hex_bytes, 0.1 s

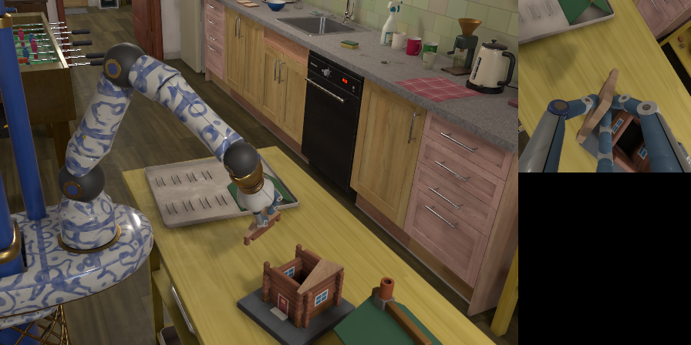R 38 705 1095, 23 84 49, 84 8 -53, 15, tips 0 -17 146, 12 8 145, -12 8 145. Base. Camera 900, 2 47 88, 100 -4 0

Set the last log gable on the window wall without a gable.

7CB90B7A679E80F886FFE800800800800800800800800800800800800
